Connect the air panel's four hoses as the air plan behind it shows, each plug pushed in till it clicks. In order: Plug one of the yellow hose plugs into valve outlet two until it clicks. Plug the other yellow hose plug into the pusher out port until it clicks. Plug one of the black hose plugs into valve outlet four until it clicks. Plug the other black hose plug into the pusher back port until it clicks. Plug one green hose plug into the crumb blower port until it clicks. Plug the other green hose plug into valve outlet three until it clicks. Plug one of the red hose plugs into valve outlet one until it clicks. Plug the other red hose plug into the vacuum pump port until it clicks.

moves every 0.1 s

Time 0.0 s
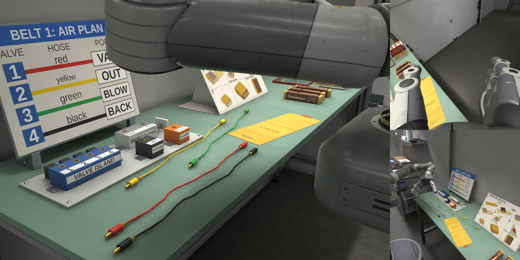C519 R578516478584546527517525405152t500408676i530590678m500590678r470590678e485507370

hold
Ri500503499r500503499
Ri500513494r500513494
Ri500520490r500520490
Ri500528482r500528482
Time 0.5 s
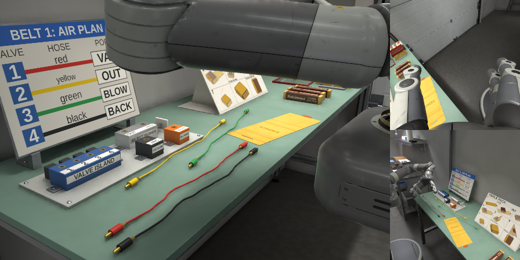C519 R578516478584546527517524405152t500408676i530605671m500590678r470605671e485507370

Ri500522485r500522485
Ri500515489r500515489
Ri500507494r500507494
hold
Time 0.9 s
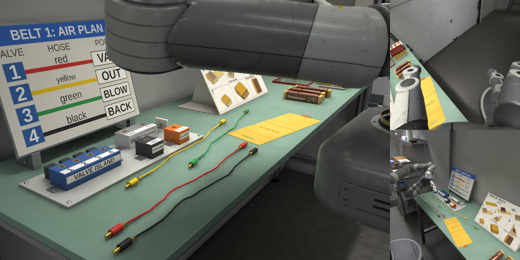C519 R578516478584546527517524405152t500407676i530623659m500590678r470623659e485507370

Rt500501500m500499500
R496501501498499501500t500509500m500491500
R491501503494498501500t500512500m500488500
R485502504490496502500t500511500m500489500
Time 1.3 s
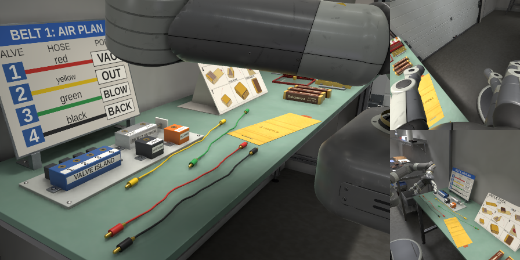C519 R575516479583549526519519404140t500417677i530621660m500580679r470621660e485505370

R481503506487494503500t500509499m500490499
R477503506484493505500t500507499m500489499
R476504506481491506500t500507499m500489499
R476504507480490507500t500507500m500488500
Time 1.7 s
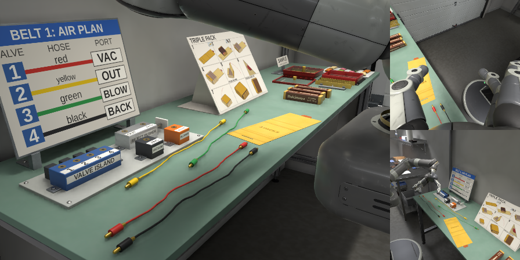C519 R565518481576561522531495405118t500426676i530621660m500567678r470621660e488491371

R476504506481489507500t500507500m500487500
R477504506482488507500t500508500m500487500
R478504505482487508500t500509500m500488500
R480503504482486509500t500509500m500488497
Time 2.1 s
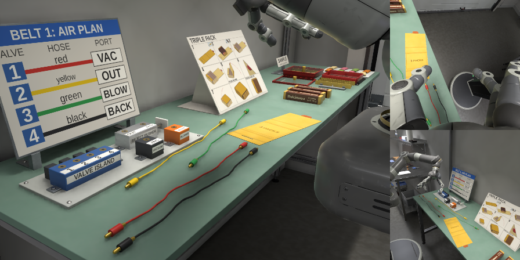C519 R554520484565574516549474417095t500434676i530621660m500552678r470621660e494473375

R480503504483486509500t500509500m500488492
R481503503484485510500t500509500m500487487
R481504503485485510500t500510500m500487486
R481503503486484510500t500510500m500489490
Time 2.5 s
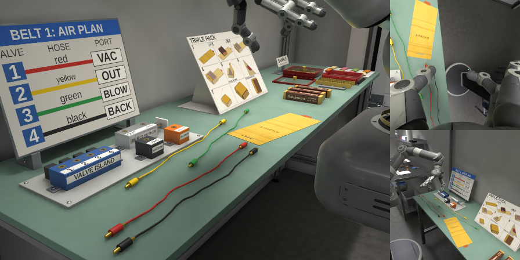C519 R545522485551585510571464439067t500444676i530621660m500534663r470621660e503458379

R481503503486484511500t500510499m500490495
R482503502487483511500t500511492m500491498
R483504502489482512500t500512487m500494499
R482504501490482512500t500512484m500495500
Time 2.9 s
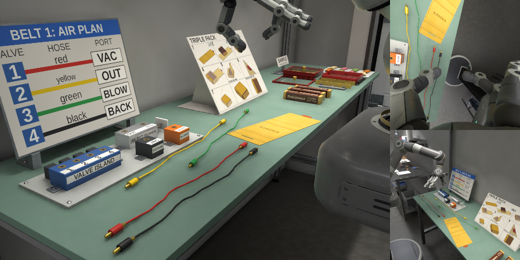C519 R537524486534594504589469467043t500458667i530621660m500525660r470621660e514446385

R482503501491482512500t500512488m500496500
R482504501492482513500t500509493
R483504500492482513500t500507498
R483503500494481513500t500505500
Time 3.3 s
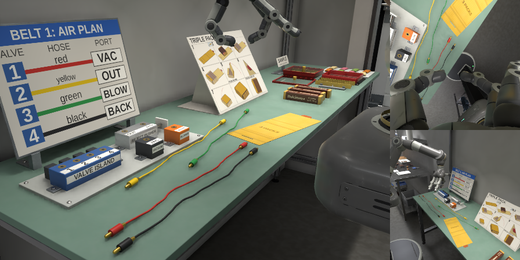C519 R528526486516599499599484497029t500469657i530621660m500522660r470621660e524438390

R483504500495481513500t500505501
R483504499496481513500t500503500m500498499
R483504499497481514500t500505498i500501499m500493497r500501499
R483504499498481514500t500501499i500504497m500499499r500504497
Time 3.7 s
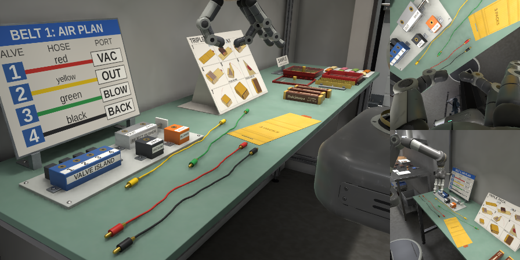C519 R520528486497600495596504527021t500474657i530620661m500518658r470620661e534433394

R483504498500481514500t500504499i500502499m500495498r500502499
R482505498501481515500t500502501i500504496m500504502r500504496
R483505497502481515500
R483505497503482514500i500503498r500503497
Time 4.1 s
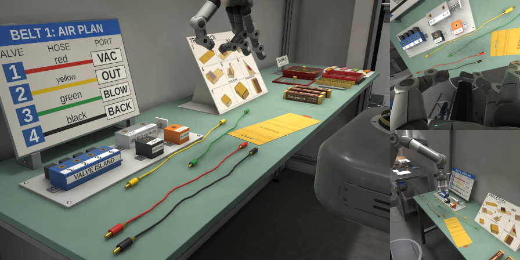C519 R512530485478597493581522555021t500476658i530621660m500520660r470621660e541430397

R482505497504482514500i500503497r500503497
R482506496505482515500i500504497
R482505496506482515500
R483505495507483515500
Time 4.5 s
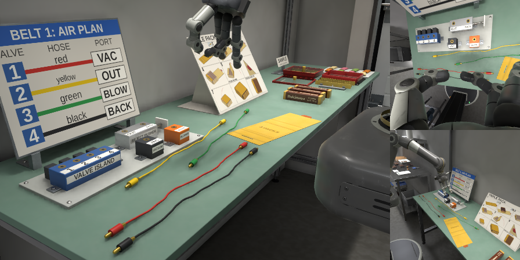C519 R503532483459591492556532577022t500476658i530625657m500521660r470620661e547428400

R482506494508484515500r500503497
R481507493509484514500
R481507493510484514500
R480507492511485514500r500503497
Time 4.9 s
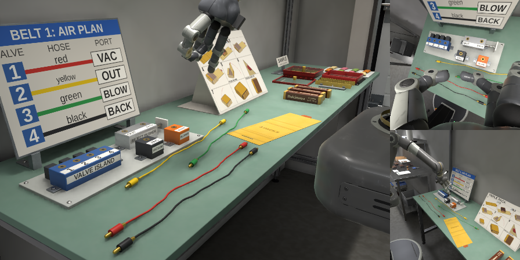C519 R494535480443582492527528592022t500476658i530624658m500521660r470619662e550428402

R479508491511486514500
R478509489512487514500r500503497
R478509488513487514500r500507494
R479508488513488513500r500507494
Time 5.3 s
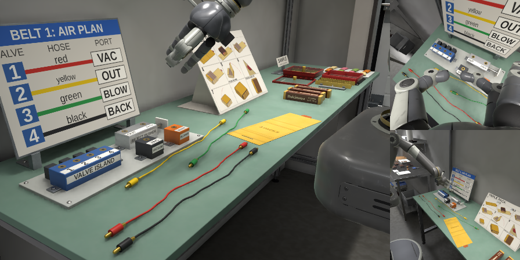C519 R484538475429570493502513599022t500476658i530624658m500521660r470620661e551428405

R480508488511491511500
R484507490508494509500
R488505492506495506500
R494503495503497503500
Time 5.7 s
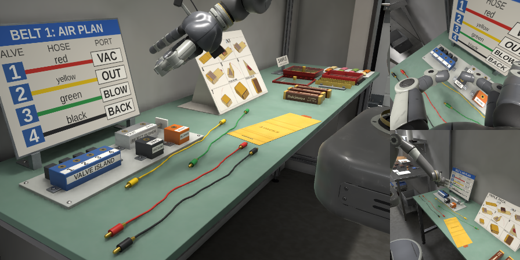C519 R477540472422562493492500600022t500476658i530624658m500521660r470625657e550429407

R498501498
hold
R500500500
hold
R503502504501499499500
R507505511501498496500
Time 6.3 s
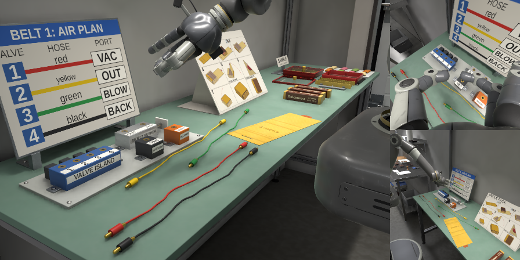C519 R477540472422562493491500600022t500476658i530624658m500521660r470625657e549430407

R511508520501496493500
R514510526502493490500
R517512529503492486500e484513515
R519513532505491483500e481515514
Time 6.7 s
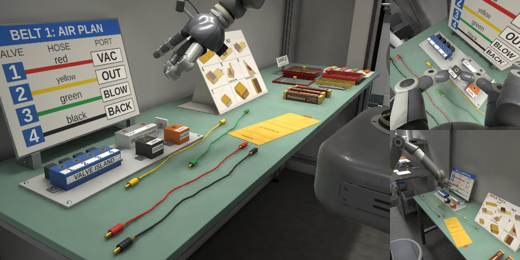C519 R484545482433574488482499598022t500476658i530624658m500521660r470625657e545434413

R518513532506489482500e481517515
R517513531507489482500
R517513530508489482500
R516512528509489482500
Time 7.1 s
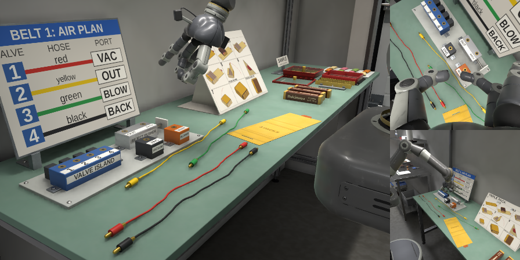C519 R493551496458590487465497594022t500476658i530624658m500521660r470625657e537441420

R515512527510489482500
R514513527511489482500
R514513526512489483500
R514513526513488483500
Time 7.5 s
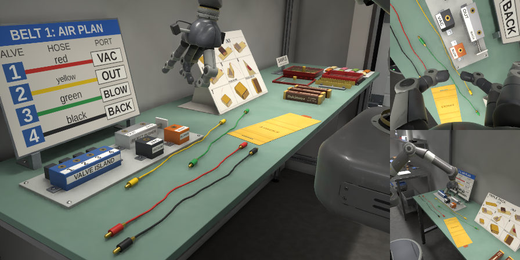C519 R500557508484599496449495586022t500476658i530624658m500521660r470625657e529449422

R515513525513489484500
R515514525514489485500e478515492
R516516525515489485500e477515490
R515516525516489486500
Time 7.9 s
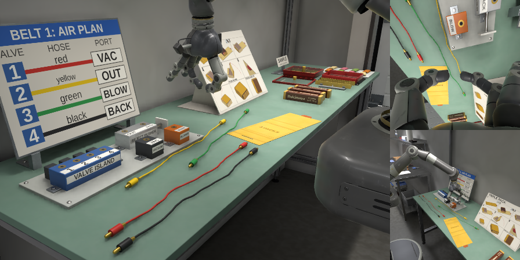C519 R508563520507599515433493574022t500476658i530624658m500521660r470625657e520455421

R516516526517490487500
R518518527517490487500
R518520528517489488500
R518521530517490490500
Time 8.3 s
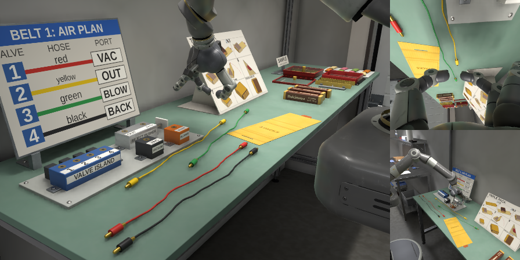C519 R516571533521589540421491561022t500476658i530624658m500521660r470625657e513463419

R519521528516491491500
R517521526514492493500
R514520521511494495500
R511517516507497497500
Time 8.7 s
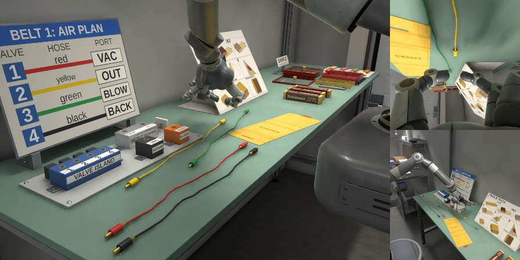C519 R523580545524577559414490550022t500476658i530624658m500521660r470625657e507473421

R507514511504498499500
R504510507
R502507503
R500504501
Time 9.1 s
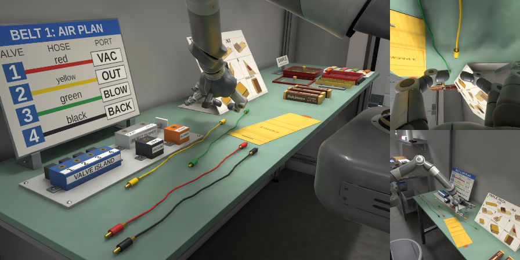C519 R525584549524575562413489548022t500476658i530624658m500521660r470625657e507478424

hold
hold
R501500499
R500502499
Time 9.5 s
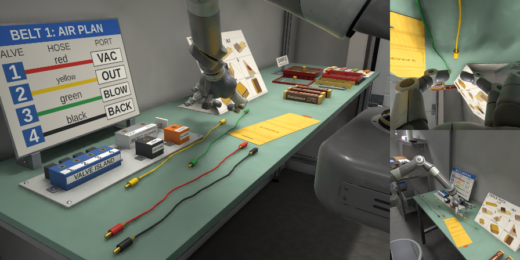C519 R525585549524575562413489548022t500476658i530624658m500521660r470625657e507478424

R499504500
R498505500
R498505500
R498505500
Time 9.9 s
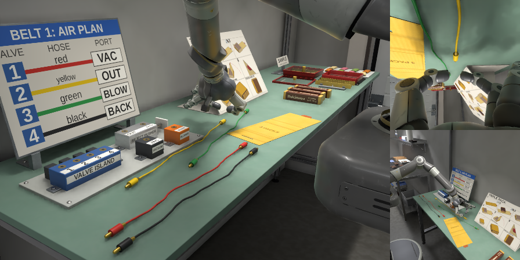C519 R524587549524575562413489548022t500476658i530624658m500521660r470625657e506479424

R499506500500499500500
R499506500
R499505500
R498504500
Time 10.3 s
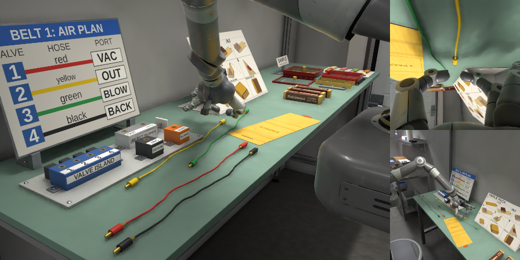C519 R524589549524575562412489547022t500476658i530624658m500521660r470625657e506481425

R499505500500499500500
R499505500
R499506500
R498506500
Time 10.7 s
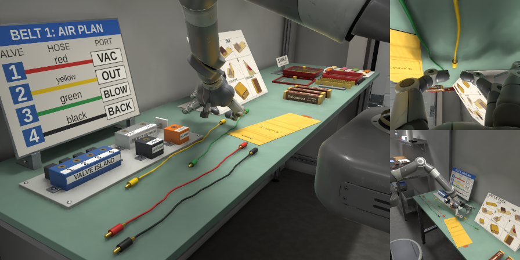C519 R523592549523575562412489546022t500476658i530624658m500521660r470625657e505482426

R499505500
R499505500
R499505500
R499505500
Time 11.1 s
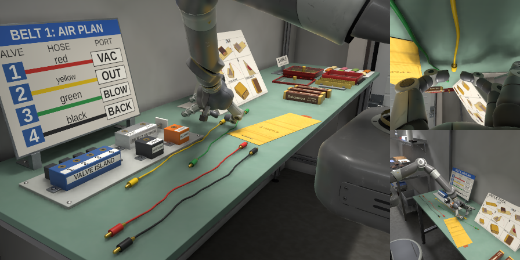C519 R523594549523575562412489546022t500476658i530624658m500521660r470625657e505484426

R500505500
R500504500
R500503500
R499502500
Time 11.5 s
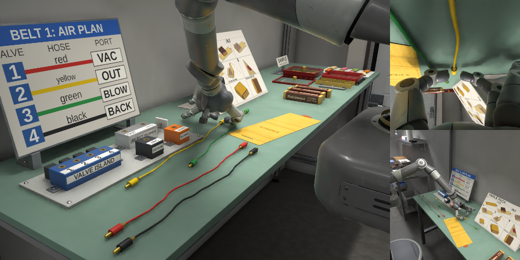C519 R523596549523575562412489546022t500476658i530624658m500521660r470625657e505486426

R500502500
R500502500
R500502500
R499502500
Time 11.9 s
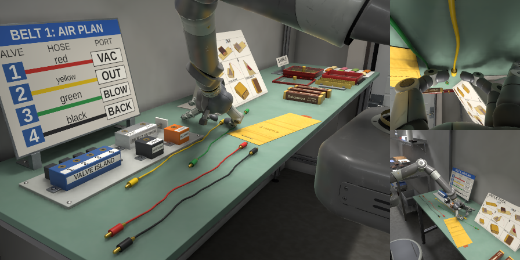C519 R523597549523575562412489546022t500476658i530624658m500521660r470625657e504486427

R500502500
R500502500
R500502500
R500503500
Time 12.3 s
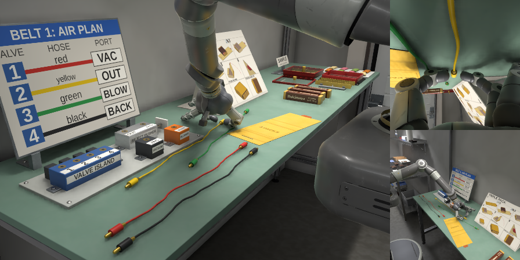C519 R523598549523575562412489546022t500476658i530624658m500521660r470625657e504487427

R500504500
R500500500
Ri500498501
Ri500501499
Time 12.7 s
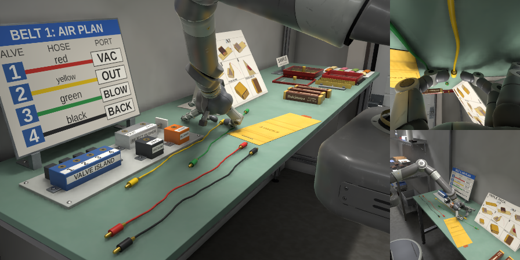C519 R523598549523575562412489546022t500476658i530622659m500521660r470625657e504487427

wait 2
Rt500500501
Ri500503497
R500500502t500499501
R501499504i500503497
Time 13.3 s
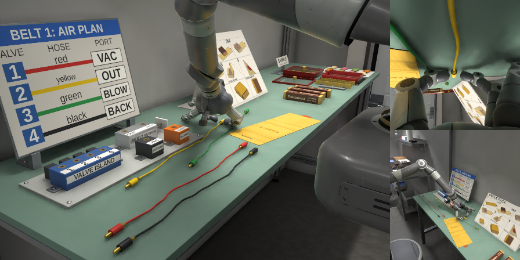C519 R523597549523575562412489546022t500476658i530623658m500521660r470625657e504487427

R501500504
R500502502
R500502500
R500502500500499500500
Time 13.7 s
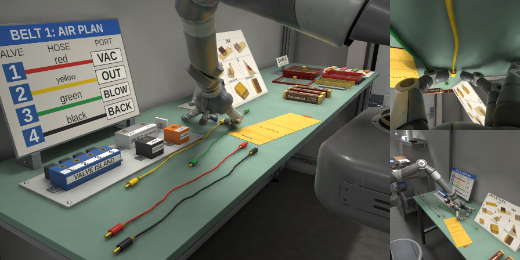C519 R523597550523575562412489546022t500476658i530623658m500521660r470625657e505487428

hold
Rt500500499i500502498
Rt500504500m500497500
Rt500505500m500495500
Rm500495500
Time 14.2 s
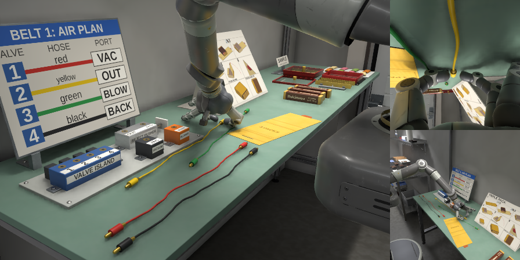C519 R523598550523575562412489546018t500478658i530623658m500519660r470625657e505487428

Rt500504500m500495500
Rt500504500m500495500
Rm500495500
Rt500504500m500495500
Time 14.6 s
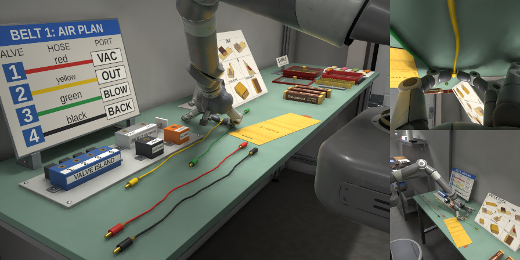C519 R523598550523575562412489546009t500481658i530623658m500513660r470625657e505487428

R500501500t500501500m500495500
Rt500506496i500500499m500489494r500499501
Rt500514491i500497503m500478485r500495504
Rt500522486i500493505m500469475r500491507
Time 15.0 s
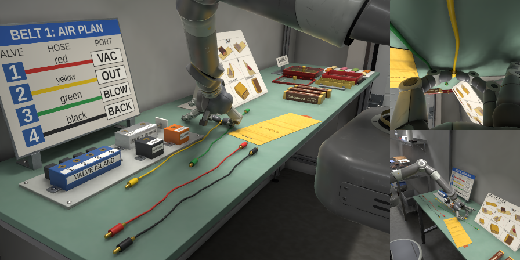C519 R523598550522575562412489545006t500482658i530622660m500511661r470623658e505487428

Ri500491507r500492507
Ri500492506m500468476r500492506
Rt500522485i500492506m500468475r500492506
Rm500467475r500492505
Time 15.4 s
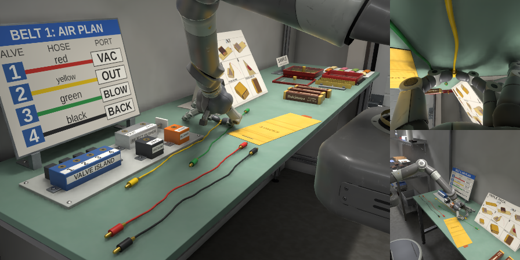C519 R522597550522575562412488545006t500483659i530619661m500512661r470613667e505486428

R502501500i500492506r500492505
R502494499r500492505
R503484498t500522485i500492506r500492505
R501474496499501500500i500492505
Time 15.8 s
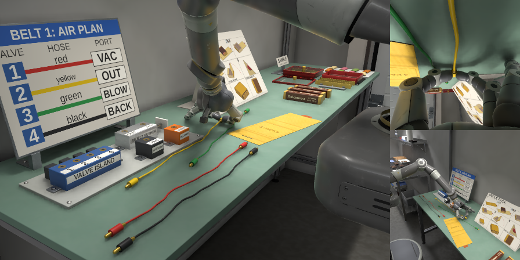C519 R523594550522575562412488545006t500483659i530613667m500512661r470603673e506484427

R497468491497501501500t500520487i500492505m500470478r500495502
R485472481493502502500t500519488i500492505m500472480
R474481470489503504500t500520486i500492505m500469477
R467486465487504506500t500522485i500492505m500467474r500497501
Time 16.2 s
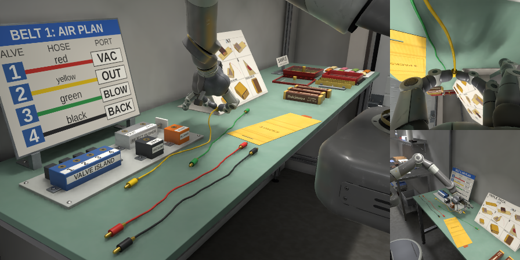C519 R517583541520581554413489549006t500483659i530604672m500512661r470598675e509471422

R468488465487504506500i500494503r500496502
R469490466486504507500
R468491466484504508500i500499500r500498501e510485499
R469491467484505509500i500498500
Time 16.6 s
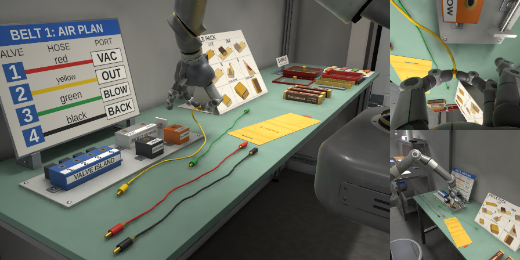C519 R503578526514592536417491556006t500483659i530598675m500512661r470594677e512463419

R470492467484505509500
R471492468484505510500i500497501
R471493469484505511500
R470493469484505511500
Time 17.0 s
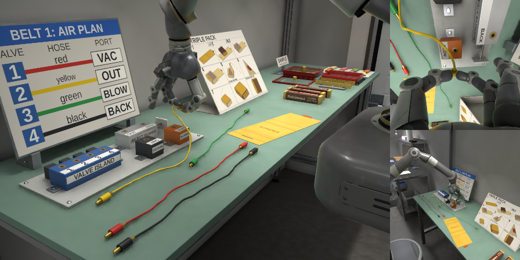C519 R490575512501599514423492563005t500483659i530595676m500512661r470594677e517458421

R471493468484505511500
R471493469485505512500
R472493469485506513500
R472494469485506513500e508498507
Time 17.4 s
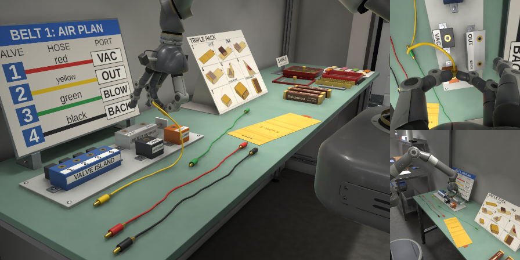C519 R477572497485599493430494571005t500483659i530594676m500512661r470594677e522456423

R472495468485505513500e507498506
R471496467486505513500e508497506
R471495468486506514500e508497506
R471496467487506514500
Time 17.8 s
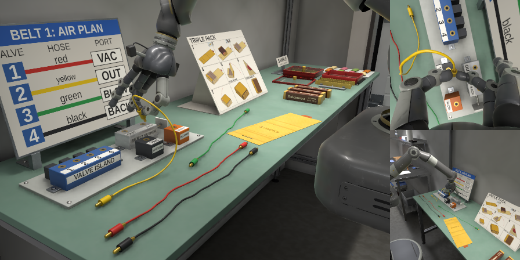C519 R464570483465590475436497577006t500483659i530594676m500512661r470594677e525454425

R470497466488506513500
R470497466488506513500
R470498465489505513500
R469500464490505513500
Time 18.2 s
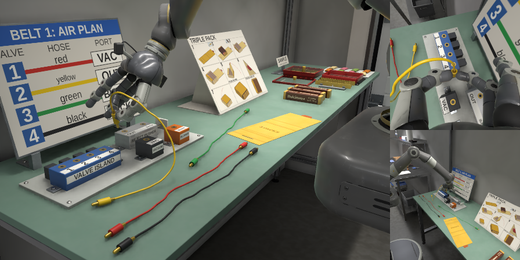C519 R450568468447577465443498582006t500483659i530594676m500512661r470594677e527453426

R468501464491505512500
R471503467492504510500
R475506471494504508500e493505499
R480508478496503506500e492506498
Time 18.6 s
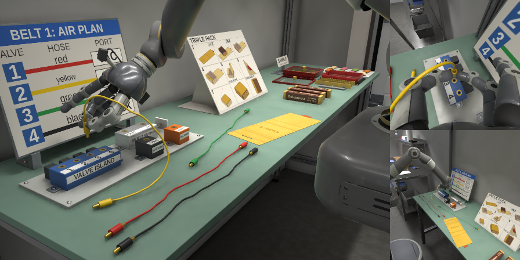C519 R437569454434564461449500586006t500483659i530594676m500512661r470594677e525455426

R486510483
R492510491m500467475
R496508495t500518488i500497501m500472480r500497501
R499505498t500515490i500493503m500476484r500494502
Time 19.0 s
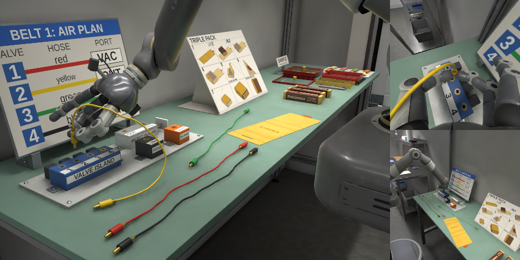C519 R433573449432562460450500586005t500483659i530594676m500512662r470594677e523457426

R500503499t500512493i500495502m500481489r500495502
Ri500499501r500499500
Ri500503499r500503499
hold
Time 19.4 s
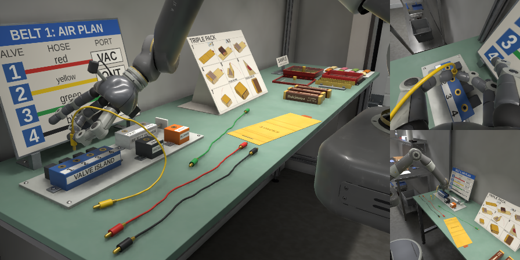C519 R433574449432562460450500586005t500483659i530592678m500512662r470592678e522458426

hold
R500502499i500502499r500502499
R501505498
R501509498
R501510499
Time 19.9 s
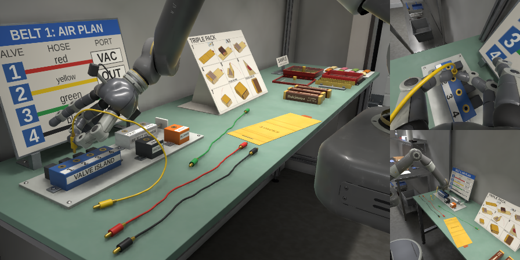C519 R433576448432562460450500586005t500483659i530593677m500512662r470593677e522459427

R500510500
R500509500
R500507500
R500506500
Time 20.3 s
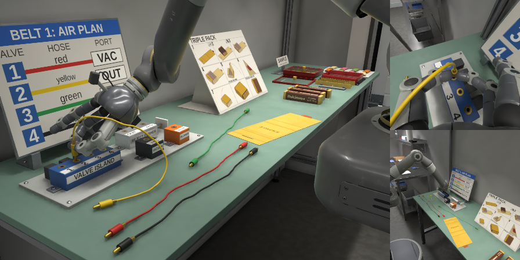C519 R433580448432562460450500586005t500483659i530593677m500512662r470594677e521461428

R501506500
R501508500t500513492i500501500m500480487r500501500
R500508500500500500500t500515491m500476485
Rt500517490m500474482
